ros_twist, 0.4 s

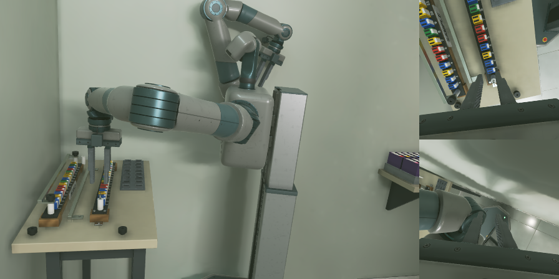R -8 -303 416, 33 -6 -94, -83 -50 -26, 30. L 500 356 119, 0 0 -100, -99 -17 0, 32. Base. Camera 106 1353 545, 5 -97 -25, -99 -8 9

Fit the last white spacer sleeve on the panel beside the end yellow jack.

right_twist: {linear: {x: 0.002, y: -0.001, z: 0.000}, angular: {x: 0.00, y: 0.00, z: 0.00}}
right_gripper: {position: 0.030}
left_twist: {linear: {x: 0.112, y: -0.196, z: 0.001}, angular: {x: 0.00, y: 0.00, z: -0.37}}
left_gripper: {position: 0.032}
cmd_vel: {linear: {x: 0.000, y: 0.000}, angular: {z: 0.000}}
